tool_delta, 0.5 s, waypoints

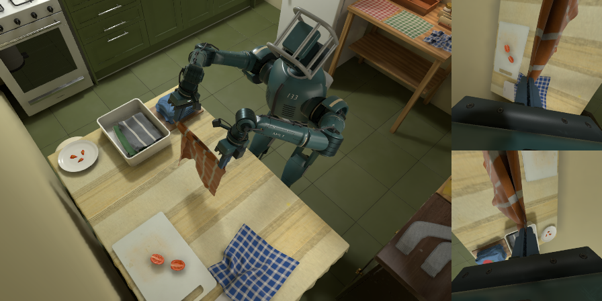R -181 977 844, -36 92 -16, -68 -37 -63, 3. L -5 976 630, -34 92 -18, 69 38 62, 3. Base. Camera 2180, 1 82 58, 100 -1 0

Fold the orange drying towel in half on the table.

R500498500500500500501 L500500500499500500501
